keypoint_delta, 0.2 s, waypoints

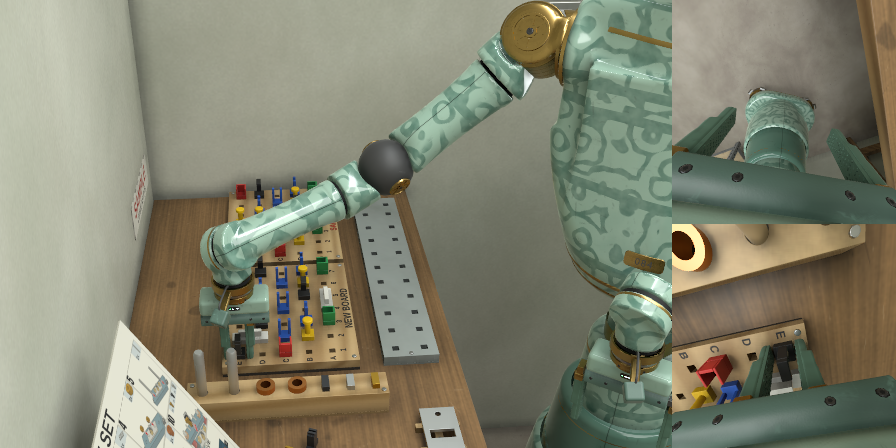R -165 940 1132, 1 100 0, -100 1 -8, 27. L 401 875 891, 0 100 0, -85 0 52, 110. Base. Camera 1774, 0 52 85, 100 0 0

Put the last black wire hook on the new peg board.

R500497500508499500490499499 L500500500 B500500500
